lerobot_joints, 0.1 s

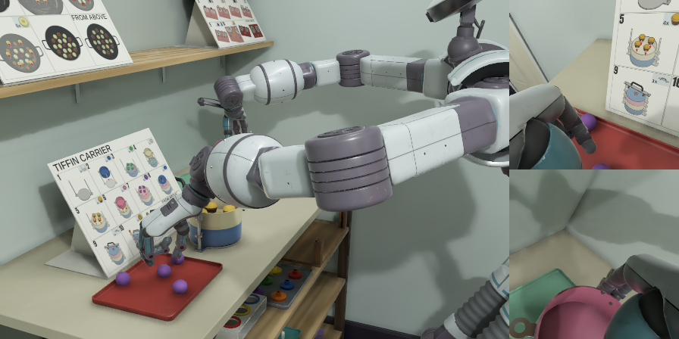R joints 114 48 -99 79 56 -104 121, 822 -480 126, -2 -8 -100, -2 -100 8, 119, tips 22 -26 146, 31 135 151, 6 132 154. L joints 111 60 -103 108 48 -66 109, 766 318 60, 11 -25 -96, -74 -67 9, 25, tips 21 -26 153, 22 -90 154, 8 -54 92. Torso joints 459. Base. Camera 280 1416 635, 23 -93 -29, -97 -24 1
{"right_j1.pos": 114.2, "right_j2.pos": 47.6, "right_j3.pos": -98.8, "right_j4.pos": 78.8, "right_j5.pos": 56.3, "right_j6.pos": -103.7, "right_j7.pos": 120.6, "right_grip.pos": 100, "right_thumb_x.pos": 22.2, "right_thumb_y.pos": -25.7, "right_thumb_z.pos": 145.7, "right_index_x.pos": 30.7, "right_index_y.pos": 134.6, "right_index_z.pos": 151.3, "right_middle_x.pos": 6.2, "right_middle_y.pos": 132.4, "right_middle_z.pos": 154.2, "left_j1.pos": 111.1, "left_j2.pos": 60.0, "left_j3.pos": -102.6, "left_j4.pos": 107.6, "left_j5.pos": 47.6, "left_j6.pos": -66.3, "left_j7.pos": 108.8, "left_grip.pos": 21, "left_thumb_x.pos": 20.9, "left_thumb_y.pos": -26.3, "left_thumb_z.pos": 152.5, "left_index_x.pos": 22.2, "left_index_y.pos": -90.3, "left_index_z.pos": 154.4, "left_middle_x.pos": 8.1, "left_middle_y.pos": -54.2, "left_middle_z.pos": 92.5, "t1.pos": 459.4, "forward.pos": 0.0, "left.pos": 0.0, "turn_left.pos": 0.0}

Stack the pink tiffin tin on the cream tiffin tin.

{"right_j1.pos": 115.7, "right_j2.pos": 45.5, "right_j3.pos": -97.9, "right_j4.pos": 82.1, "right_j5.pos": 58.7, "right_j6.pos": -108.6, "right_j7.pos": 123.8, "right_grip.pos": 100, "right_thumb_x.pos": 17.5, "right_thumb_y.pos": -12.5, "right_thumb_z.pos": 148.8, "right_index_x.pos": 29.3, "right_index_y.pos": 111.6, "right_index_z.pos": 157.0, "right_middle_x.pos": 6.8, "right_middle_y.pos": 116.9, "right_middle_z.pos": 156.0, "left_j1.pos": 111.0, "left_j2.pos": 60.0, "left_j3.pos": -102.6, "left_j4.pos": 107.5, "left_j5.pos": 47.5, "left_j6.pos": -66.2, "left_j7.pos": 108.9, "left_grip.pos": 22, "left_thumb_x.pos": 21.0, "left_thumb_y.pos": -26.1, "left_thumb_z.pos": 152.6, "left_index_x.pos": 21.4, "left_index_y.pos": -89.9, "left_index_z.pos": 154.4, "left_middle_x.pos": 8.0, "left_middle_y.pos": -54.2, "left_middle_z.pos": 92.6, "t1.pos": 460.4, "forward.pos": -0.2, "left.pos": 0.0, "turn_left.pos": 0.0}
